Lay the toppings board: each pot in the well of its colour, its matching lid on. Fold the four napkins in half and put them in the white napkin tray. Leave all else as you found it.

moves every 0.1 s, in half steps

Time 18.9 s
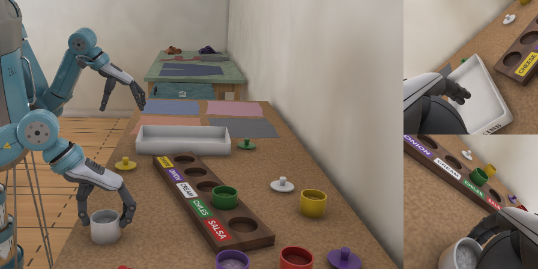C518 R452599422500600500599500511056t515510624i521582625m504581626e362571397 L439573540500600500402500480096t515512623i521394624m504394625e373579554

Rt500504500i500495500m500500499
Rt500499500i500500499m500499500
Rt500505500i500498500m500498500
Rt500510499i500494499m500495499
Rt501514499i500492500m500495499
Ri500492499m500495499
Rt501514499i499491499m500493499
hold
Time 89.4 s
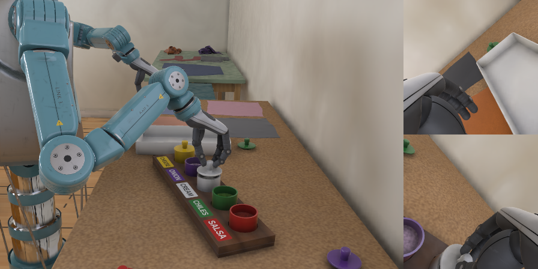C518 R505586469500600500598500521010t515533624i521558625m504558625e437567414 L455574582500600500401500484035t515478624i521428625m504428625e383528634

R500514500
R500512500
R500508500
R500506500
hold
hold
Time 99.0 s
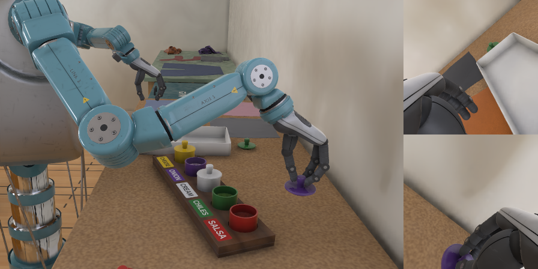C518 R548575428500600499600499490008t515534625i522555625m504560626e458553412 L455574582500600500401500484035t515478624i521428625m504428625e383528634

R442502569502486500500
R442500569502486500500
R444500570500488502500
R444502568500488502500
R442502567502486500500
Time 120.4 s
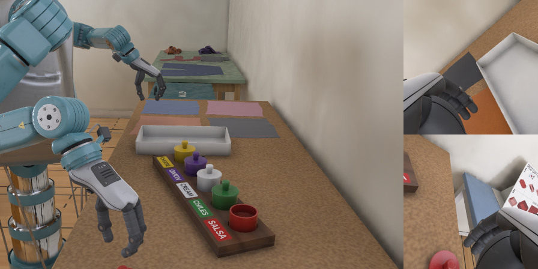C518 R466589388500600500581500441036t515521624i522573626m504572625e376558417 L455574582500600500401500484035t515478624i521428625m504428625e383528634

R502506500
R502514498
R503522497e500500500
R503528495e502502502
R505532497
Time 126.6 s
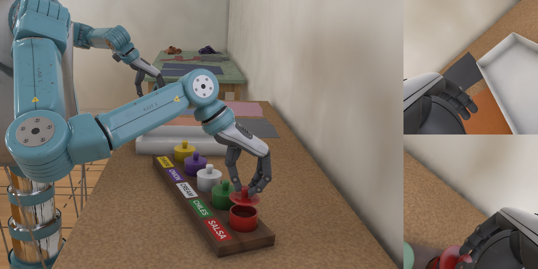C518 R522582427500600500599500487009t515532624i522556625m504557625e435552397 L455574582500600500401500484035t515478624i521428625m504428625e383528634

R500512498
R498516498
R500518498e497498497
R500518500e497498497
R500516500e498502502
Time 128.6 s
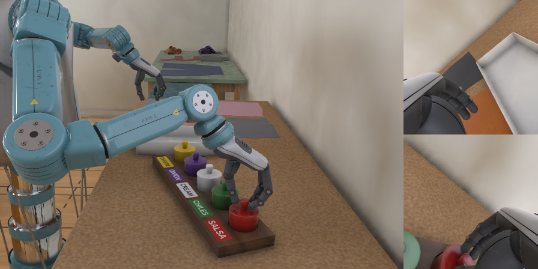C518 R522588426500600500599500487025t515525624i522564626m504565625e433553398 L455574582500600500401500484035t515478624i521428625m504428625e383528634

Rt500494500
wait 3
Rm501500500
Ri499500500
hold
hold
R500484500t501496500i500504500m500505500
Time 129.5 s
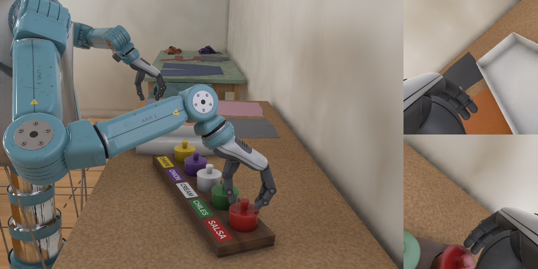C518 R522588426500600500599500487037t515521624i521572626m504572625e433553398 L455574582500600500401500484035t515478624i521428625m504428625e383528634

R500466500
R498448502
R494440507
R482448525500490500500
R470466545500480502500
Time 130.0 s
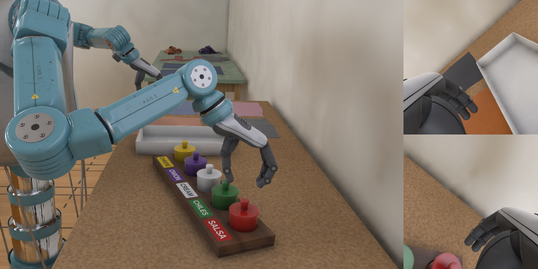C518 R521576429501600500599499489045t515517624i521576626m504577625e435550396 L455574582500600500401500484035t515478624i521428625m504428625e383528634

R458480560500472502500
R452490569500470500500
R451494573500470500500
R451494573500468500500
R450492571500468500500
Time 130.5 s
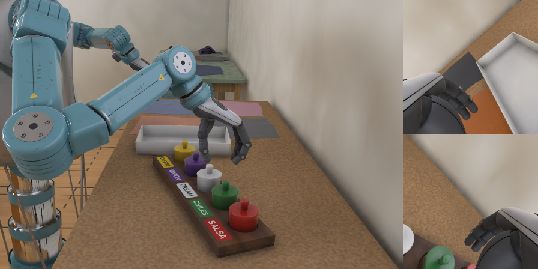C518 R509573446501600499599500516045t515517624i521576626m504577625e434550396 L455574582500600500401500484035t515478624i521428625m504428625e383528634

R450492569502470502500
R457494564502472502500
R466496554502476500500e515488497
R473498539502484500500e513490499
R480498526500490500500
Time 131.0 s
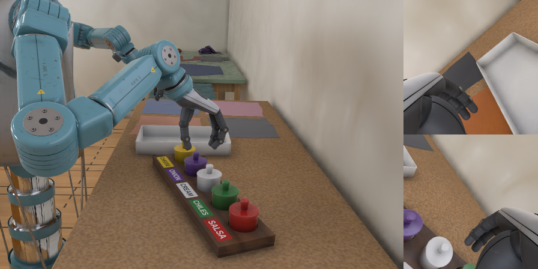C518 R498571462500600500593500538045t515517624i521576626m504577625e438548395 L455574582500600500401500484035t515478624i521428625m504428625e383528634

R491498512500494500500
hold
R500500500
hold
hold
R501500516500494500500 L498500498500506500500t500505500i500495500m500495500
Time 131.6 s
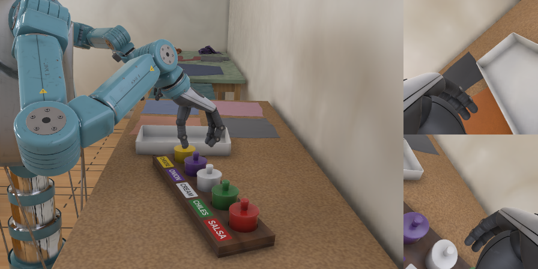C518 R497571463500600500592500540045t515517624i521576626m504577625e438548395 L455574582500600500401500484035t515478624i521428625m504428625e383528634

R498500536500486500500 L497500495500514500500
R496500556500480500500 L493500492500522500500
R495502571500474500500 L492500490500528500500
R495502581500470500500 L490500488500532500500
R493502589502466500500e558524556 L491500486500534500500
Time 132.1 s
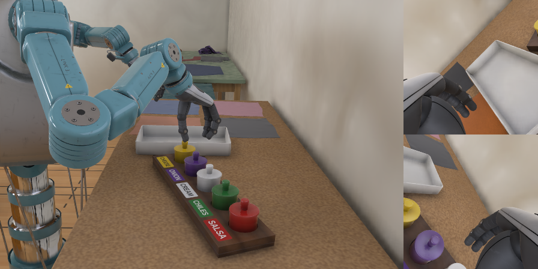C518 R496572479500600499582500557045t515517624i521576626m504577625e451546400 L453574580500600500400500504045t515483624i521423625m504423625e380527636

R492502592502466500500e551538568 L491500486500536500500
R492502592502466500500e547538576 L490500488500536500500
R493502590502466500500e543532577 L488500487498536500500
R493502590502466500500 L489500485498534500500
R493502590500466500500 L491500486500534500500
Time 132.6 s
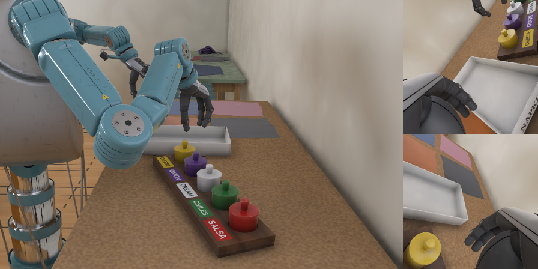C518 R495572503500600500561500580045t515517624i521576626m504577625e464555420 L451574576500600500407500536045t515483624i521423625m504423625e376524637

R493502590500466500500 L491500486500536500500
R493502590502466500500 L490500488500536500500
R493500590502466500500 L488500487500536500500
R493500590502466500500 L489500485500536500500
R495502591502466500500 L491500486500536500500e510490500
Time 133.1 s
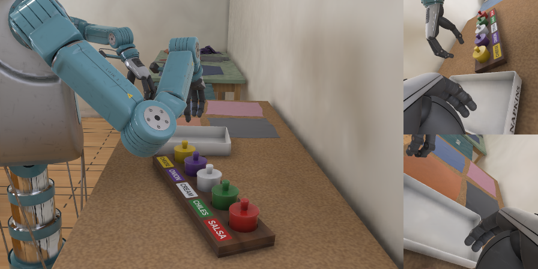C518 R493573527500600499533501594045t515517624i521576626m504577625e472557442 L448574573500600500423500564045t515483624i521423625m504423625e377523637

R495502591502466498500 L491500486500536500500
R493502590500466498500 L491500486498536500500
R491502590500466500500 L489500485500536502500
R493502590502466500500 L488500487500536502500
R495502591502468500500 L490500488500534500500
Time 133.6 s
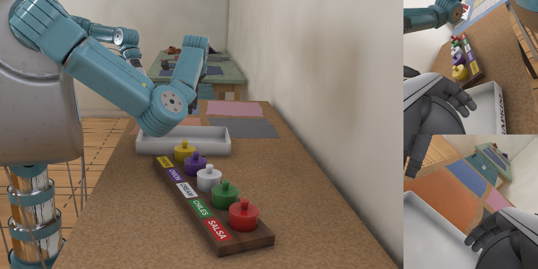C518 R492573551500600499502501600045t515517624i521576626m504577625e477553464 L445574569500600500449500586045t515483624i521423625m504423625e380522637

R493502589500468498500 L491500486500534500500
R493500578502470498500 L490500488500532500500
R494500564502476500500 L492500490500526500500
R496500548502482500500 L495500493500518500500
R497500532500488498500 L497500495500514500500
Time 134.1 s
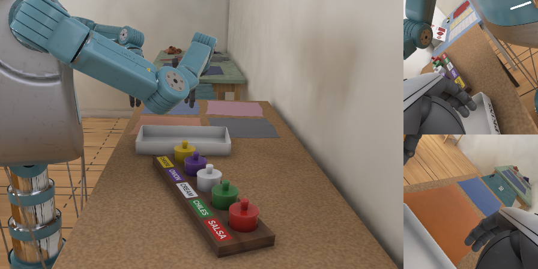C518 R490574570499600500477500597045t515517624i521576626m504577625e476546483 L443574566500600500472500596045t515483624i521423625m504423625e384523635

R499500516 L497500497
hold
L500500500
hold
hold
B500503498
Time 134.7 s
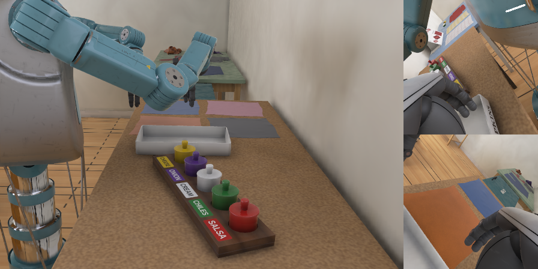C518 R490574572500600500475500597045t515517624i521576626m504577625e476545485 L443574566500600500475500597045t515483624i521423625m504423625e385523635

B502512494
B504524488
B506536482
B508546476
B510554472
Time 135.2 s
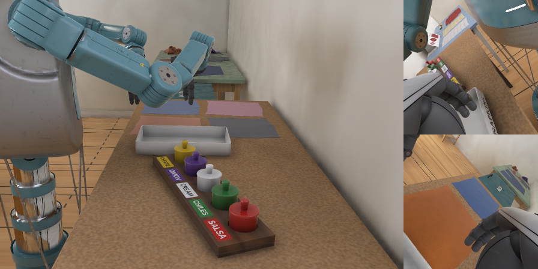C518 R490574580500600500481500598045t515517624i521576626m504577625e471545494 L442574577500600500480500598045t515483624i521423625m504423625e388523649

B511559469
R502502502 B511561468
B511561468
B511558470
B510552472
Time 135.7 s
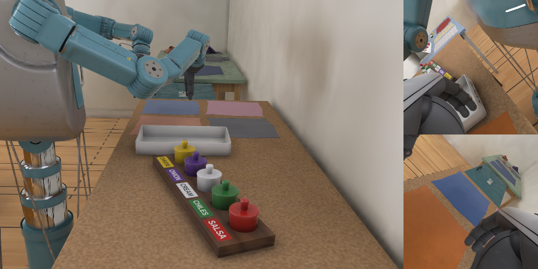C518 R490574599500600500493500600045t515517624i521576626m504577625e461545516 L442574602500600500492500600045t515483624i521423625m504423625e397523680

B508544476
B506535482
B504523488
B502511494
hold
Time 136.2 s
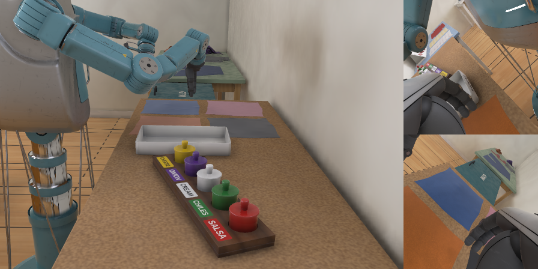C518 R491574609500600499499501600045t515517624i521576626m504577625e457545528 L443574615500600500498500600045t515483624i521423625m504423625e403523695

hold
hold
hold
hold
hold
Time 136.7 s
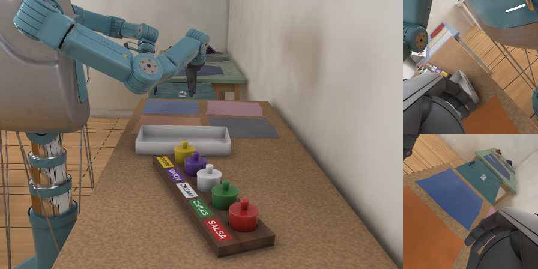C518 R491574608500600500499500600045t515517624i521576626m504577625e457545527 L443574614500600500498500600045t515483624i521423625m504423625e403523695

R500510500 L502510498
R501520504500502500500 L502522500500502500500
R503534507500504500500 L504534499500504500500
R505542507500504500500 L506540499500506500500
R505548507500504500500 L509546498500506500500
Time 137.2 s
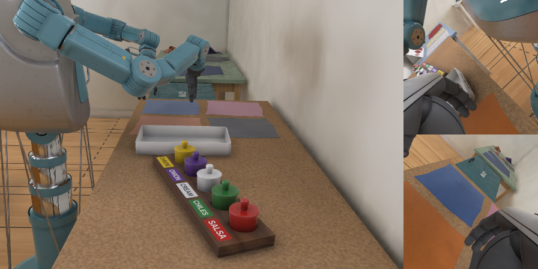C518 R492580609500600500501500600045t515517624i521576626m504577625e455547528 L444580614500600500501500600045t515483624i521423625m504423625e404526694

R505550507502504500500 L509552498500504500500
R503554507502506500500 L506554499500504500500
R503554505 L504554499500504500500
R501554504 L504552499
R502552502 L504552501
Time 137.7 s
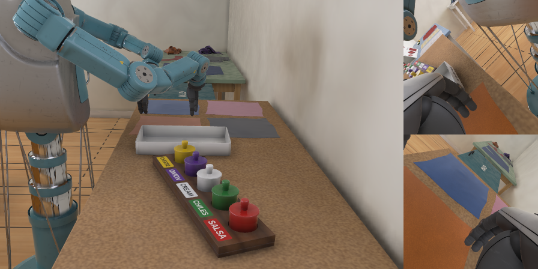C518 R493594611500600500504500600045t515517624i521576626m504577625e452551530 L446594613500600500504500600045t515483624i521423625m504423625e405533690

R502546502 L500546500
R500540500 L500540500
R500530500 L500528500e503506495
R500520500 L500520500
hold
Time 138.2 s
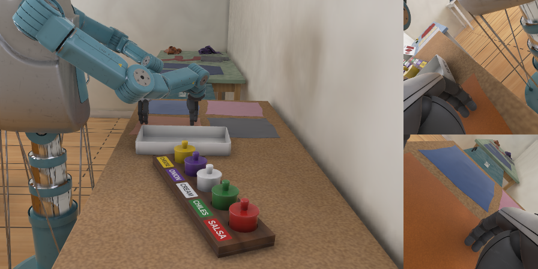C518 R493604611500600500504500600045t515517624i521576626m504577625e450553532 L446603613500600500504500600045t515483624i521423625m504423625e405537689

hold
R500500500
L500500500
hold
R500502500500502500500 L500502500500502500500
R500504498 L500504500
R500506498 L500506500
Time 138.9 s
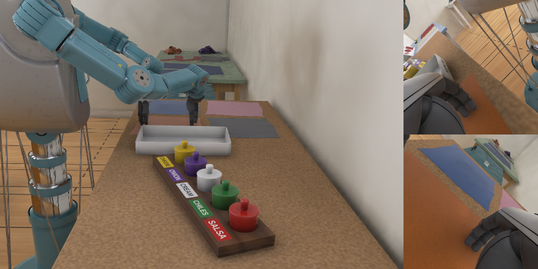C518 R493604611500600500505500600045t515517624i521576626m504577625e450553532 L446604613500600500505500600045t515483624i521423625m504423625e405537688

R500508498500502500500 L500508502500502500500
R498508500 L500508502
R498506498 L500506500
R500504498 L500504500
hold
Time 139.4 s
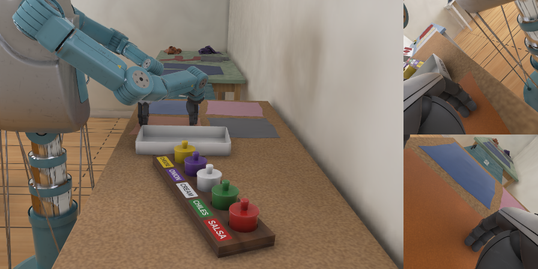C518 R493606611500600501506499600045t516517624i521576626m504577625e449554531 L446606614500600500506500600045t515483624i521423625m504423625e405538688

Li500500501
hold
Rt499499500
Rm499499500
hold
R500504500 L500504500
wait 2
Rt500502500i500497500m500497500 Lt500498501i500504500m500502501
Rt500505500i500494500m501495500 Lt500496501i500506500m500504501
Lt500495500m500505500
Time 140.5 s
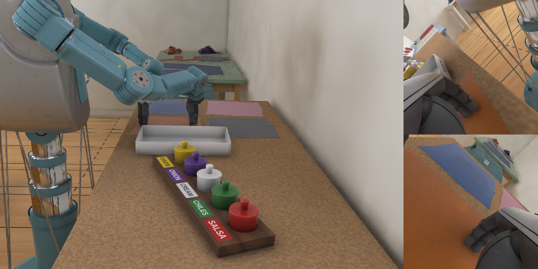C518 R493606611500600501506499600042t515517624i521574626m504575625e449554532 L446606613500600499506501600042t515482625i521425626m504424626e405538688

Ri500494500m500495500 Lt500495500i500507500m500506500
Rt500505500i500493500m500495500 Lt500495500i500507500m500506500
Rt500505500i500493499m500495500 Lt500496500i500503499m500505500
Rt500505500i500492499m500495500 Lt500496500m500506500
Rt500505500i500492499m500495500 Lt500495500m500506500
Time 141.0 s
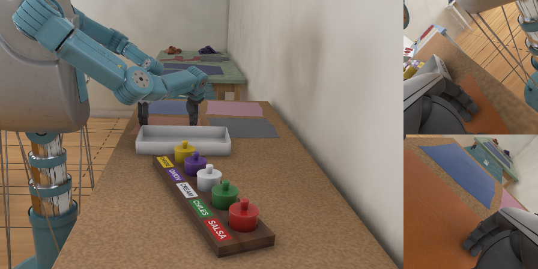C518 R493606611500600501506499600030t515522625i521566625m504567625e449554532 L446606613500600499506501600030t515475625i521427626m504433626e405538688

Rt500505500i500495500m500495500 Li500501500m500506500
Rt500506500i500496500m500495500 Lt500495500m501502499
Rt500506500i500496500m500495500 Lt500495500
Rt500502499i500495500m500495500 Lt500495500
R500506502500500500500i500495500m500495500 Lt500495500m500499500
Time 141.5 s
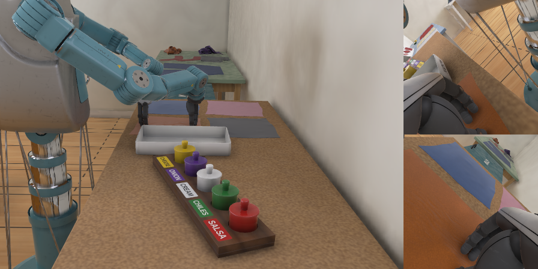C518 R493606611500600500506500600021t515523625i521559625m504559625e449554532 L446606613500600500506500600023t515470625i521427626m505435625e405538688

Ri500495500m500495500 Lt500494499
Ri500495500m500495500 Lt500493499
Ri500495500m500495500
Ri500494499m500494499 Lt500495500
R501506496i500494499m500494499 Lt500497500
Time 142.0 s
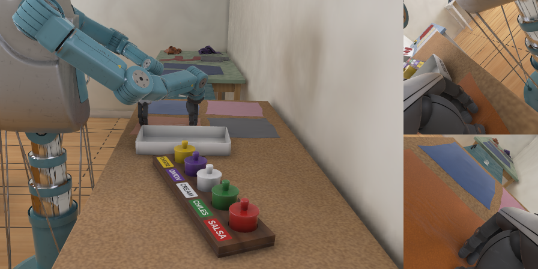C518 R493606611500600500506500600013t516525624i521551626m504553626e449554532 L446606613500600500506500600016t515463624i521428626m504435625e405538688

Rt500505500i500497499m500498499 Lt500497500
Rt501517496i499491496m500495497 Lt500495500
Rt502528491i498484492m501491495
Rt502530489i498486492m501489495
Rt503524491 Lt501488495i500508498m500504499
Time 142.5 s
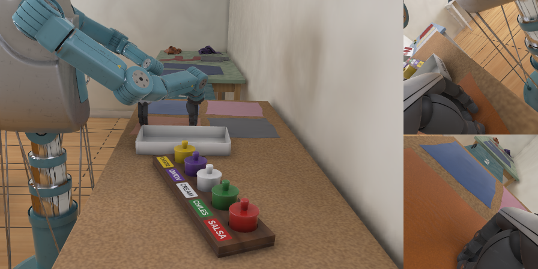C518 R493606611500600500506500600000t515536622i521544623m505544622e449554532 L446606614500600500506500600014t516460625i521428626m504435625e405538688

Ri498486493m500496499 L500506500t502478490i499515496m500507498
Rt504521491i498485492m500496498 Lt503472486i499519495m500509497
Rt503522491m500495498 Lt502482490m500507497
Rt504523491m501494498 Lt502487493
Rt504523491 Lt499511506i500500502m500500503
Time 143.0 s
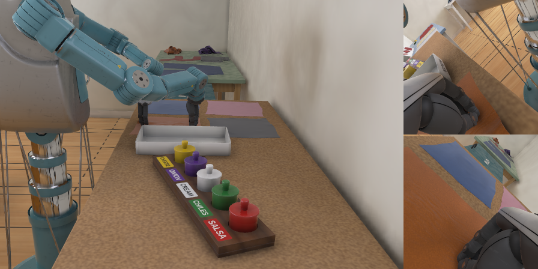C518 R493606611500600500506500600000t514537622i520544623m504542622e449554532 L446606613500600500506500600000t516444619i521437624m504442623e405538688

Lt499510506i500501501m500500503
Rt504524490 Li500502501m500501502
Lt500502501i500504500m500505500
R502500502t503518494i499490495m501501500 L500502502t500513500i500502500m500496500
R502498500t501493503i501518505m498521506 L500500502t501516500i500496500m500488500
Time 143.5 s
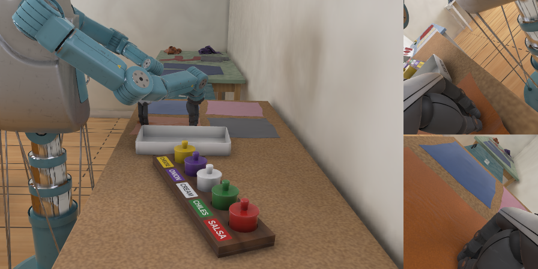C518 R493606611500600500506500600000t514538623i520545624m504543623e449554532 L446606613500600500506500600000t515455624i521439626m504444625e405538688

R502494500t500463504i502544505m498549506 L500496502t500520500i501488500m500484500
R502490498t499452500i501556500m500557501 L498492500t500522500i501481499m500486500
R500492498t501460497i500550494m503551496 L498490498t500522500i500480499m500485500
R502496500t501479495i499525494m504531493 L500492498t500522500i500483500m500483500
R502496500t501492498i500507498m501510498 Lt500520500i500485500m500482500
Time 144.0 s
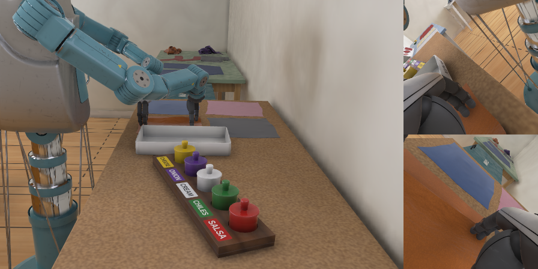C518 R493604610500600500506500600096t515491624i521606624m505608624e450554531 L446604613500600500506500600055t515488625i521415625m504419626e405537689

Rm499499501 L498498500t500518500i500486501m500480500
Lt500516499i500487500m500481500
Rm499497501 L500500500t500512498i499491499
Li500494498m500493499
Rm500499500
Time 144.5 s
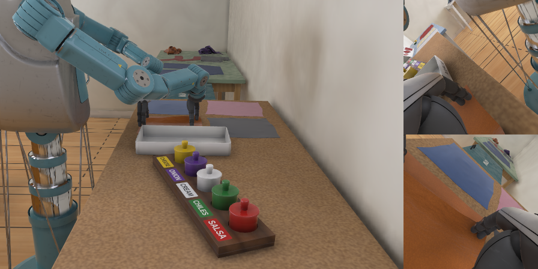C518 R493604610500600500506500600096t515488623i521606624m504607625e450553531 L446604613500600500506500600096t515511623i521397625m504395626e405537689

Lm500499500
hold
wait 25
R500502500 L500504500
R500506500 L500506500
R500508500 L500508500
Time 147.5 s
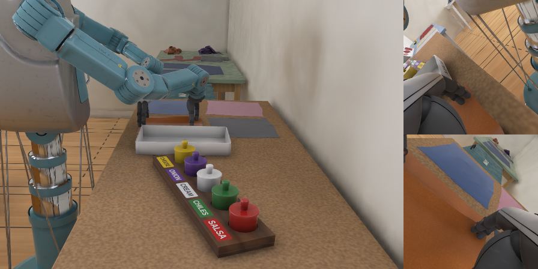C518 R493604610500600500506500600096t515488623i521606624m504606625e450554531 L446605613500600500506500600096t515512623i521395624m504394625e405537688

R500510500 L500508500
R500508500 L500508500
R498506500 L500506500
hold
hold
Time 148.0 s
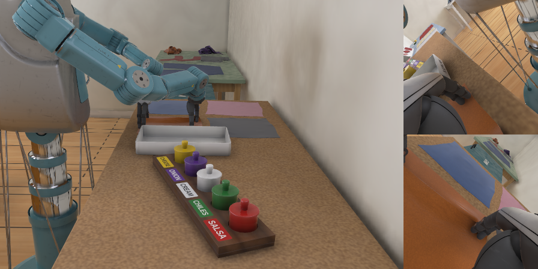C518 R493606610500600500506500600096t515488623i521606624m504606625e449554531 L446606613500600500506500600096t515512623i521395624m504394625e405538688

hold
hold
hold
hold
Rm501500500
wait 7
Rm501500501
hold
Lm500500499
hold
hold
Rm501500500
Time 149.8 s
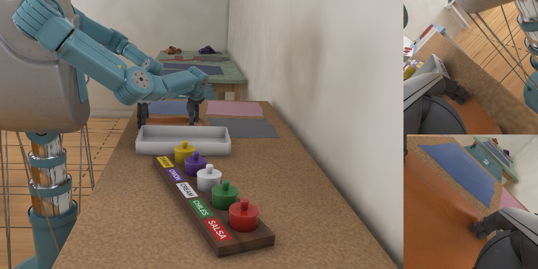C518 R493606610500600501506499600096t515488623i521606624m504606626e449554531 L446606613500600500506500600096t515512623i521395624m504393625e405538688

Lm501500501
hold
hold
hold
Rm500500499
hold
R500502500
hold
hold
Rm501499501 Lm500501500
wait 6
Lm500500501
Rm500499501
hold
hold
hold
hold
hold
Lm500500499
Rm500500499
hold
hold
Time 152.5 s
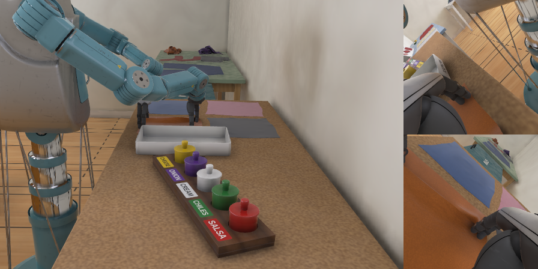C518 R493606610500600501506499600096t515488623i521606624m504607625e449554531 L446606613500600500506500600096t515512623i521395624m504393625e405538688

hold
hold
Rm500499501 Lm500500501
hold
hold
Rm501499501
hold
hold
hold
Rm500499500
hold
hold
hold
hold
hold
Lm500500499
hold
hold
Rm500499500
hold
Lm501501501
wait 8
Rm501499500
hold
hold
Lm500501500
hold
hold
hold
Rm500499501
Lm500500501
hold
hold
hold
hold
hold
Rm500499500
hold
Lm500500499
hold
hold
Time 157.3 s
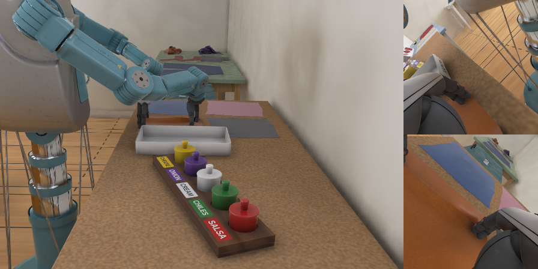C518 R493606610500600501506499600096t515488623i521606624m504606625e449554531 L446606613500600500506500600096t515512623i521395624m504393625e405538688

hold
hold
hold
hold
Lm500501501
hold
hold
hold
hold
hold
hold
Rm501499500
hold
hold
hold
hold
Rm500499501
hold
Lm501500500
hold
hold
hold
hold
hold
hold
Rm500499500 Lm500501500
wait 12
Rm501499500
hold
hold
hold
hold
hold
hold
hold
hold
Rm500499501
hold
hold
Rm500499500
hold
R500500500502500500500 L500500500504500501500
R500498498508500502500 L500496498510500500500m500500501
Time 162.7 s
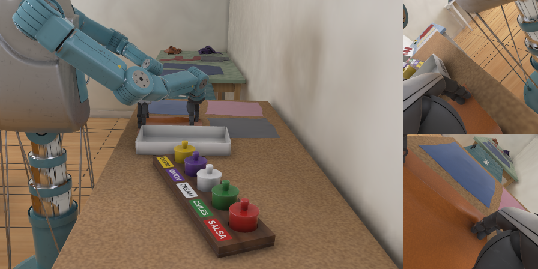C518 R493606610500600501506499600096t515488623i521606624m504606625e449554531 L446606613500600500506500600096t515512623i521395624m504393625e405538688

R500494498514500501500 L499494496514500501500
R501492496516500499500 L499494496518500500500
R501492496518500500500m500501500 L499494496518500500500
R501490496518500500500 L501494496518502502500
R501494496514500501500 L500496498516500501500
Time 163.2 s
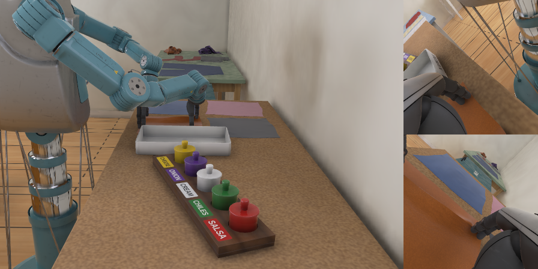C518 R493604610500599516506484599096t515488623i521606624m504606625e447558526 L446604613500599514506486599096t515512623i521395624m504393626e410535686

R500496498508500500500 L500498498512500501500
R500498498504500501500 L498500498m500501500
R499500496 L499502496
R500500492 L499502494
R500500490 L500502492
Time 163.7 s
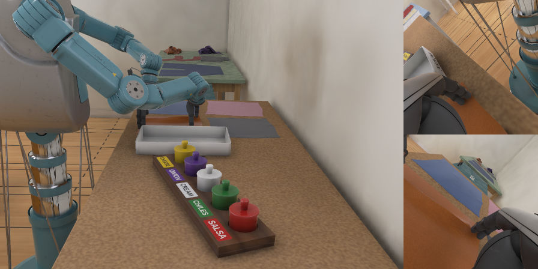C518 R493603609500598520506480598096t515488623i521606624m504606625e446560524 L446603612500598519506481598096t515512623i521395624m504395626e412535684

R502500490 L500502490m500500499
R502500490 L500502490m500498499
R500500490 L500502490
R500500490 L500502490m500496499
L500502492m500496500
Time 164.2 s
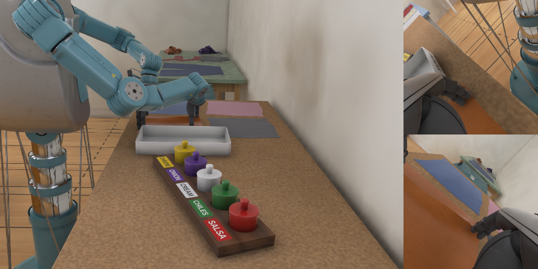C518 R493603606500598520506480598096t515488623i521606624m504606625e446560522 L446603610500598519506481598096t515512623i521395624m504396625e414536683

Lm500495500
L500500498
Lm500494499
L500502498m500494499
hold
hold
hold
hold
Lm500495500
hold
hold
hold
hold
hold
hold
hold
hold
hold
hold
Lm499495499
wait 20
Lm500496498
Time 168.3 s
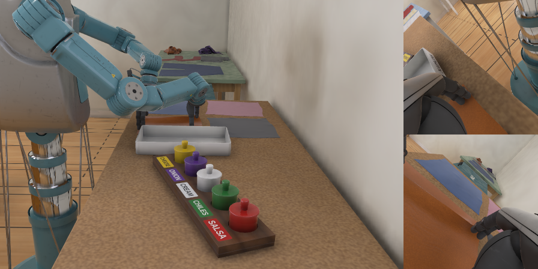C518 R493603606500598520506480598096t515488623i521606624m504606625e446560521 L446603609500598519506481598096t515512623i521395624m504394625e414536682

hold
hold
Lm500498500
hold
hold
Lm500499501
hold
Lm500499501
Lm500499500
Lm501500500
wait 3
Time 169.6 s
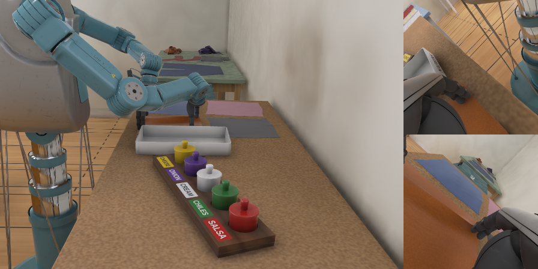C518 R493603606500598520506480598096t515488623i521606624m504606625e446560521 L446603609500598519506481598096t515512623i521395624m504393625e414536682

Lm500501500
hold
hold
Lm500501501
hold
hold
Lm500502500
hold
hold
Lm500502501
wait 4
R500494502 Lm500503500
R501490506
R500490518
R498494528 Lm500502501
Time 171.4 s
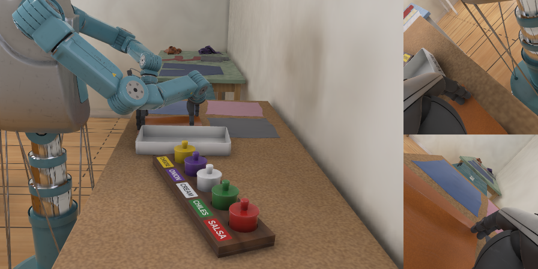C518 R493602609500598520506480598096t515488623i521606624m504606625e447559523 L446603609500598519506481598096t515512623i521395624m504394625e414536682

R499498533
R500504529
R500510518
R500514508
R500510502
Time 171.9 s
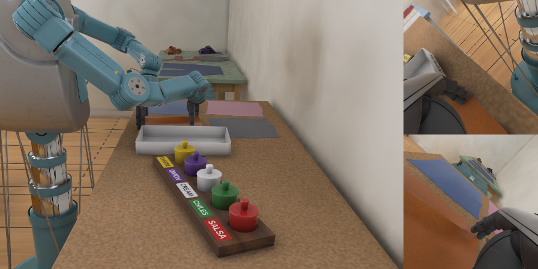C518 R493604614499598520506480598096t515488623i521606624m504606625e447558528 L446603609500598519506481598096t515512623i521395624m504393625e414536682

hold
R501502496 Lm500503500
R500502492
R501502486
R499502484
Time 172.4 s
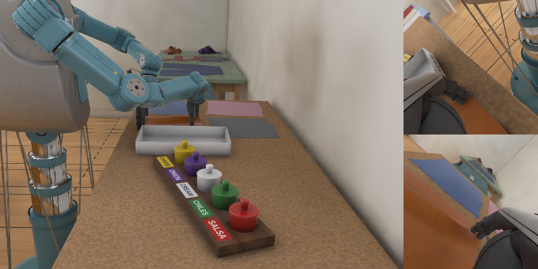C518 R493603612500598520506480598096t515489623i521606624m504606625e447558527 L446603609500598519506481598096t515512623i521395624m504394625e414536682

R500502482t501498499 L500502498
R500502482 L501502496
R501502484 L502502492m500502501
R501502484t500496499 L500500492
R502502482 L500502490m500499501
